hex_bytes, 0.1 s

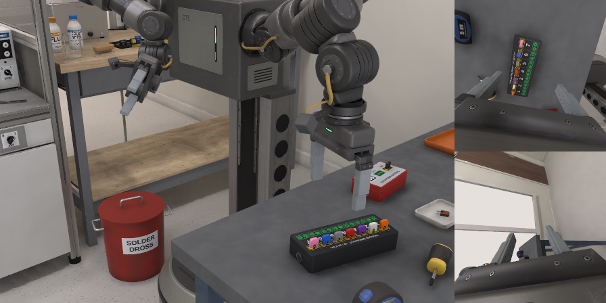R -226 341 1111, -17 27 -95, -37 87 32, 62. L 185 387 757, 1 100 0, -40 0 91, 110. Camera 505, 0 39 92, 100 0 0

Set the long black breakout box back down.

8008008008008008006FF8008277CA800800800008
